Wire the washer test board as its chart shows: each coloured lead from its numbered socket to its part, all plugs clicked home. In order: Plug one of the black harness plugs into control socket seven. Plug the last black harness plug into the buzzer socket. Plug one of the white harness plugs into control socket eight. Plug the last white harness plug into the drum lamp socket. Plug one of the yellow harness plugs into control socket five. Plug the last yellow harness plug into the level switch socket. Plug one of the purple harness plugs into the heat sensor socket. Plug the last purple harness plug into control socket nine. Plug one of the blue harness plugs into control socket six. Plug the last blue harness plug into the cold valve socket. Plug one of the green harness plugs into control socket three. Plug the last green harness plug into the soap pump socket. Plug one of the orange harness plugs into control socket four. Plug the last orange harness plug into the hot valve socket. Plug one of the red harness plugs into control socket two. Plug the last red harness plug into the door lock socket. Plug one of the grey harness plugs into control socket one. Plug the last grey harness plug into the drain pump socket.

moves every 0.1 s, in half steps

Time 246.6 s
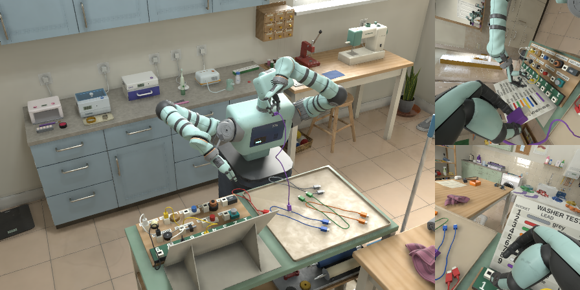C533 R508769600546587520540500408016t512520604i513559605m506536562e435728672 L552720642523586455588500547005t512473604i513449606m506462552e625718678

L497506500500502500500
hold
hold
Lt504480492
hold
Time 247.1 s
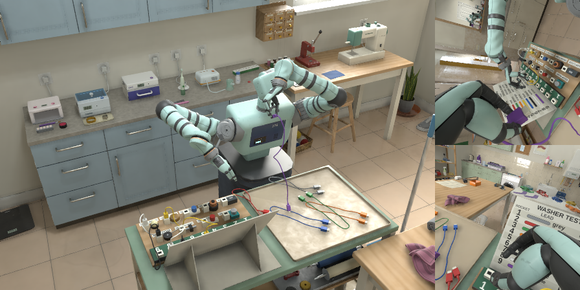C533 R508769600546587520540500408016t512520604i513559605m506536562e435728672 L552721641523586455589500546005t512473604i513449606m506462552e625719677

hold
L505498504
hold
hold
L500496503
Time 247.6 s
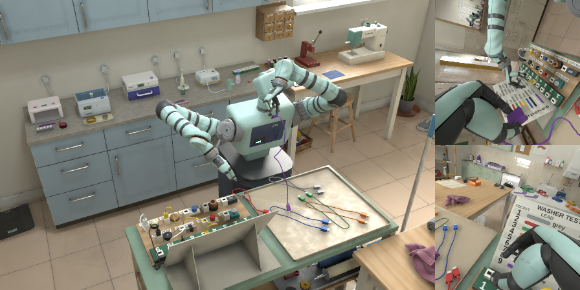C533 R508769600546587520540500408016t512520604i513559605m506536562e435728672 L552721641523586455589500546005t513474604i513449606m506462552e625719677

hold
hold
hold
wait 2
L504472495
L506444485498500499500
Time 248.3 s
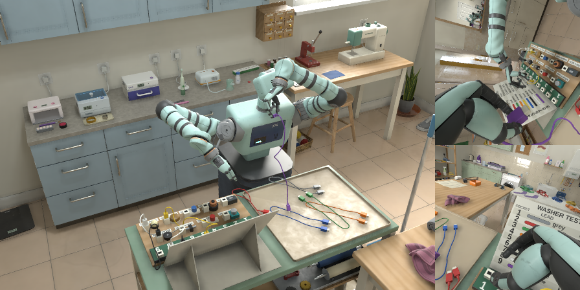C533 R508769600546587520540500408016t512520604i513559605m506536562e435728672 L552720641523587455589500546005t513474604i513449606m506462552e624718678

L510424470494500498500
L513414450492500497500
L517422425491500496500
L519448409488500496500
L512506408490500497500
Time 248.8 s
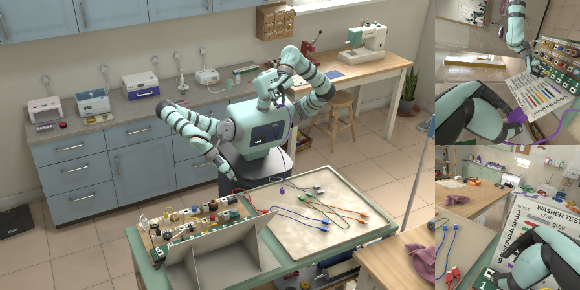C533 R508769600546587520540500408016t512520604i513559605m506536562e435728672 L556700623525583451589500546005t513474604i513449606m506462552e611713679

L504560418492500497500
L498592436496500499500
L493608452500498503500
L489614464505498504500
L490614470508498503500
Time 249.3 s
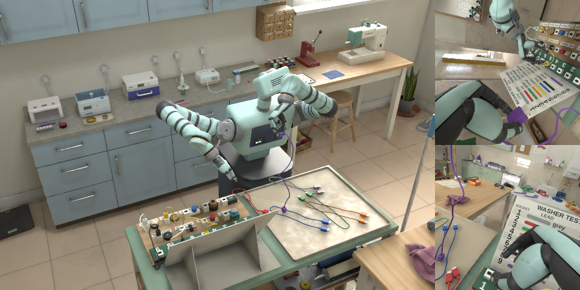C533 R508769600546587520540500408016t512520604i513559605m506537562e435728672 L555725606526583451588500547005t513474604i513449606m506462552e615729668

L492616471508496503500
L493618472508496506500
L494618475508496506500
L494616478505494504500
L496610482503494502500
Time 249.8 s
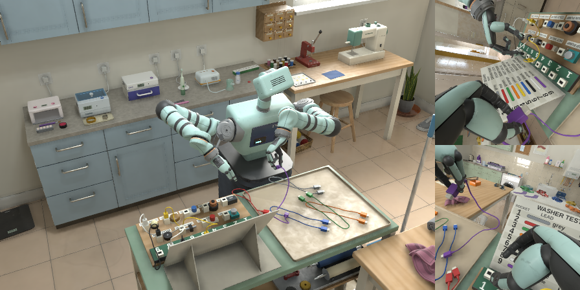C533 R508769600546587520540500408016t512520604i513559605m506536562e435728672 L552759597524587458586500551005t513474604i513449606m506462552e619749661

L495600486503494502500e501570488
L494578491e496558492
L498556493502498501500
L501528498
hold
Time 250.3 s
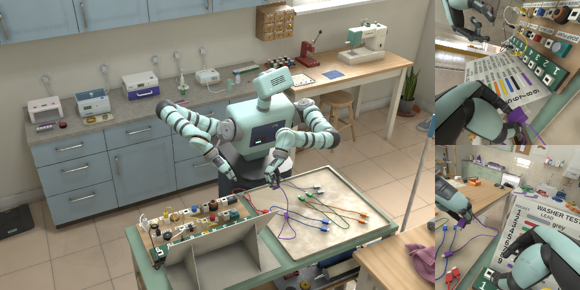C533 R508769600546587520540500408016t512520604i513559605m506536562e435728672 L551778594525588460585500553005t513474604i513449606m506462552e619762659

hold
L500496503
L500496503
hold
hold
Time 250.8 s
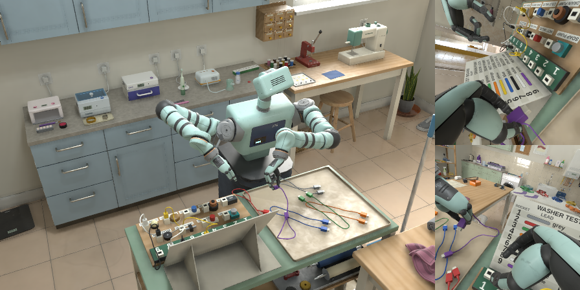C533 R508769600546587520540500408016t512520604i513559605m506536562e435728672 L551778594525588460585500553005t513474604i513449606m506462552e619762659

hold
hold
hold
hold
B499494497
B496483490
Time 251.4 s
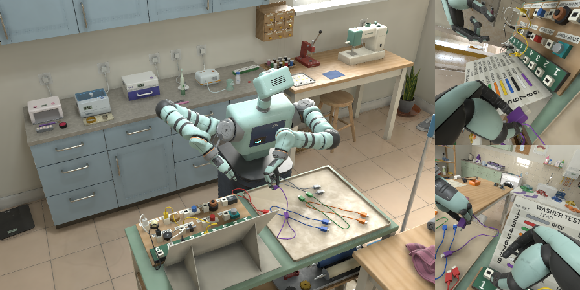C533 R506768600546587519539500408016t512520604i513559605m506536562e434728673 L549778594524589460585501553005t513474604i513449606m506462552e618762659

Lt504480493 B492471483
L486498502500500497500 B489460477
B487450472
L492496502 B485444468
B484441466
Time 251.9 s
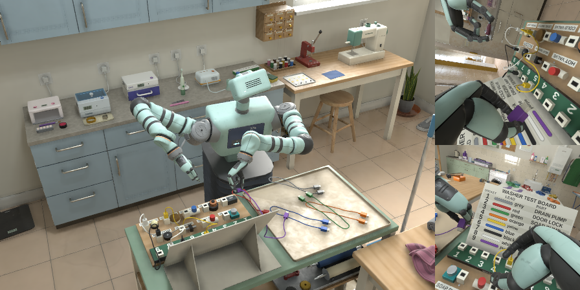C533 R465769601548586515530500405016t512520604i513559605m506536562e405728680 L508778591521588458590500544005t516474604i513449605m506462552e587762649

Lt500480492 B485441466
L504496505 B485444468
B487449472
B489458476
B492469482
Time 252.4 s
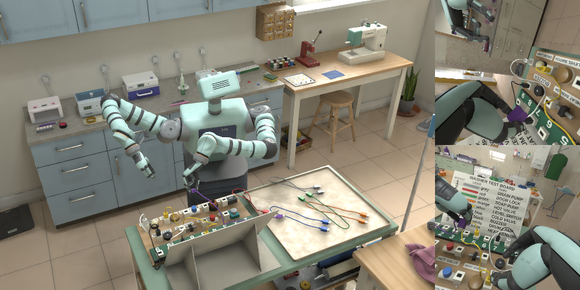C533 R423769606550586509519500402016t512520604i513559605m506536562e370728692 L464778592516588456594500534005t516473604i513449605m506462552e548762641

Lt499480493 B495481489
hold
hold
hold
hold
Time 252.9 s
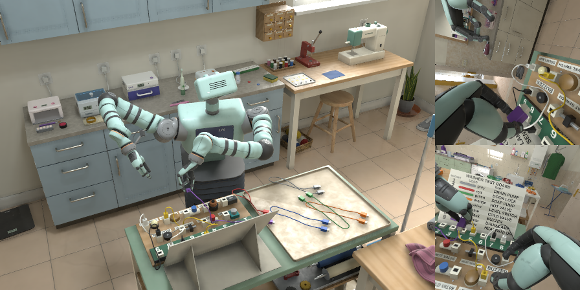C533 R420769607549587509518500402016t512520604i513559605m506536562e365728695 L461778592515588456595500533005t514474605i513449605m506462552e542762640

hold
hold
hold
hold
hold
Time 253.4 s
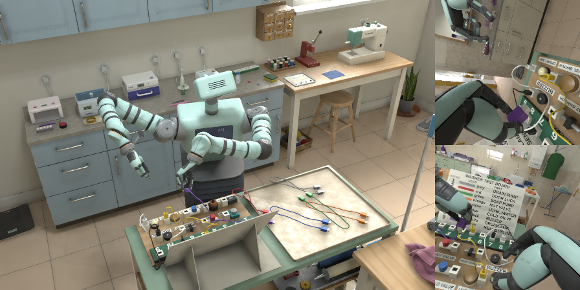C533 R419769607549587509518500402016t512520604i513559605m506536562e365728695 L460778592515588456595500533005t514474605i513449605m506462552e541762640

hold
hold
L497512488500498500500
L495528467500494500500
L488540449502490501500
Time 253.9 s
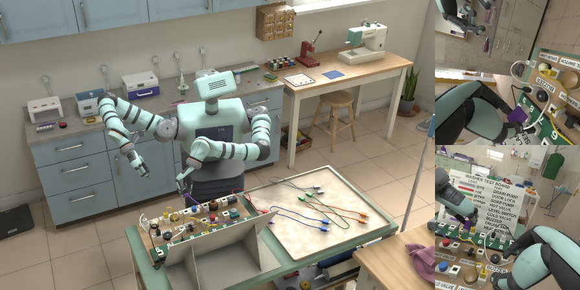C533 R419769607549587509518500402016t512520604i513559605m506536562e365728695 L459783587517589457593500536005t514474605i513449605m506462552e539764640

L482548437502490501500
L488560433499492502500
L499572438497494501500
L505578454
L504578471
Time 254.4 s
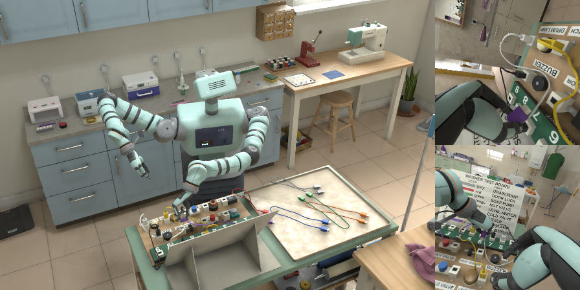C533 R419769607549587509518500402016t512520604i513559605m506536562e365728695 L457802571519589459591499541005t514474605i513449605m506462552e528771642

L504566486
L503548497
L502524501
hold
hold
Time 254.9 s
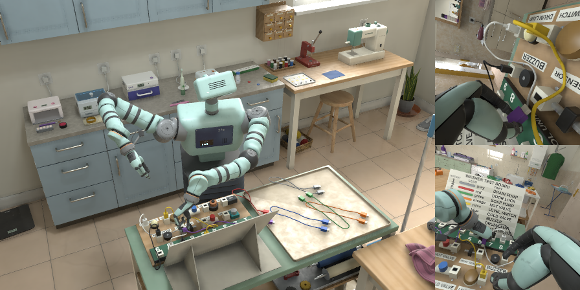C533 R419769607549587509518500402016t512520604i513559605m506536562e365728695 L457812569519589458591500541005t513474605i513449605m506462552e526777643

hold
hold
hold
L502496505
hold
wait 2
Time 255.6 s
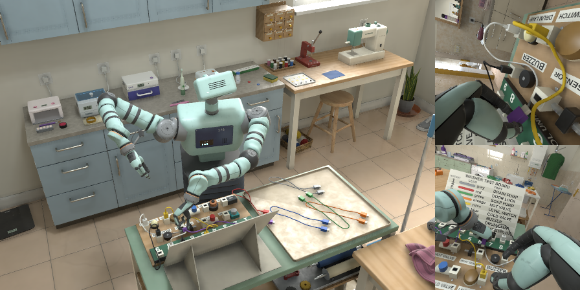C533 R419769607549587509518500402016t512520604i513559605m506536562e365728695 L457812570519589458591500541005t513474605i513449605m506462552e527777643

L502508505502498501500t500483494i503518492
L500518509t500485495i503517493
L500516511t500486495i503515494
L499506513t500487496i503514495
L497496516i502514495
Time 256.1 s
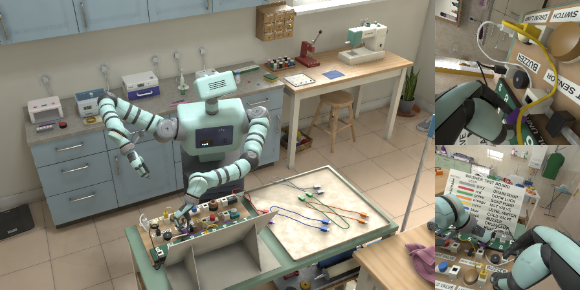C533 R419769607549587509518500402016t512520604i513559605m506536562e365728695 L457815571519589459591500542006t510474604i514449605m506462552e527779643

L495488522t503488497i502513495
L493486521t505488497i501513495
L495488517i502512496
L495488515
L497490516
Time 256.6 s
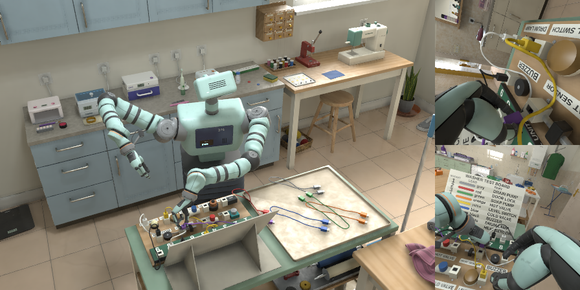C533 R419769607549587509518500402016t512520604i513559605m506536562e365728695 L455812575519589459591500542006t512475605i514449605m506462552e528779643

L497492516t503488497
L498492514
Li501511496
L500494504
L502488501
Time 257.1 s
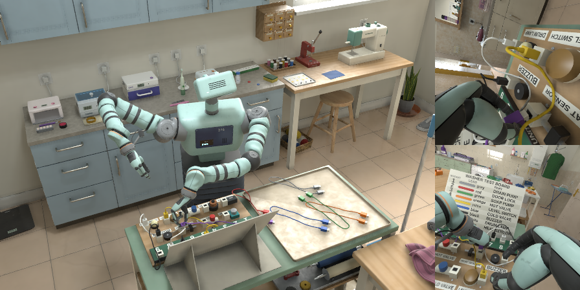C533 R419769607549587509518500402016t512520604i513559605m506536562e365728695 L454811577519589459591500542006t513475605i513449605m506462552e529779642

L503480499
L502480505
L499484513501500503500
L502488510508502512500
L507492505515504524500
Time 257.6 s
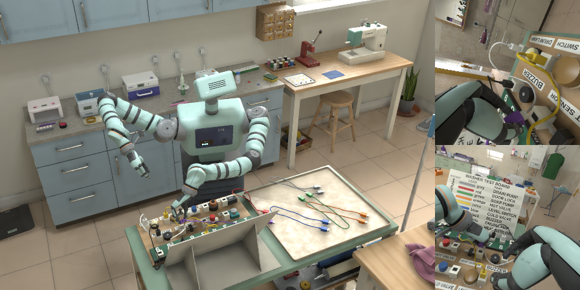C533 R419769607549586509518500402016t512520604i513559605m506536562e365728695 L453808578513592463591504541007t513475605i513449605m506462552e530778642

L510496502517506530500
L509496500516504527500
L506496501510502517500
hold
hold
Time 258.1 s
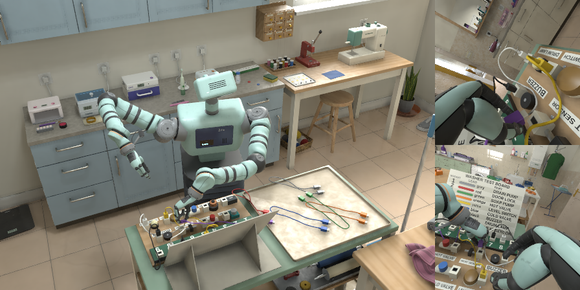C533 R419769607549587509518500402016t512520604i513559605m506536562e365728695 L454808578496596472591515539007t513475605i513449605m506462552e534782642

L500500500489500491500t501486496e496490498
L502504496478498481500
L502506495475496478500
L502504495475496478500
L502504495472496479500
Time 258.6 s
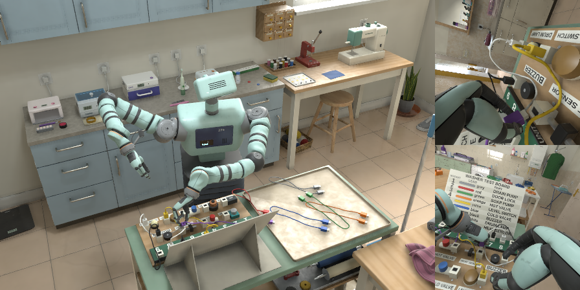C533 R419769607549587509518500402016t512520604i513559605m506536562e365728695 L455809576512589456592508539006t513474605i513449605m506462552e533780642

L502506495472498479500
L501508494475498478500
L500508496477496479500
L500512500486498487500
L501514503
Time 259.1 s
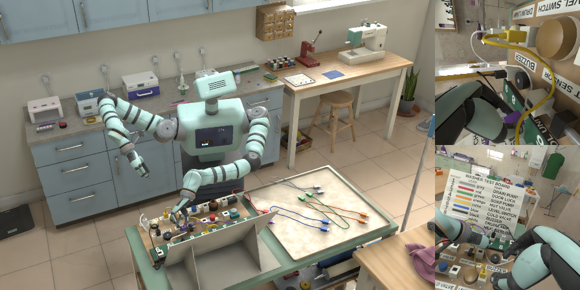C533 R419769607549586509518500402016t512520604i513559605m506536562e365728695 L455813573528574438591499540006t513474605i513449605m506462552e530781642

L502510505
L501504507
L500500511
L495496515i502513496
L495494515
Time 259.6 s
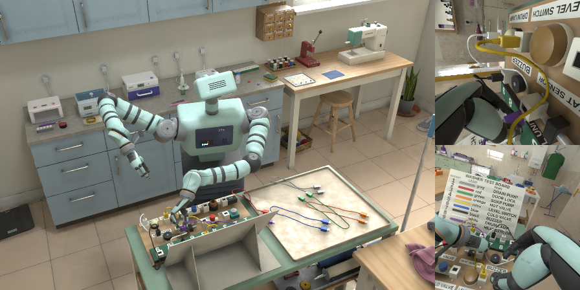C533 R419769607549587509518500402016t512520604i513559605m506536562e365728695 L454814575528574438591500540006t512474605i513449605m506462552e530782643

L496494514
L497494512
hold
L501496507502500501500
L500496509
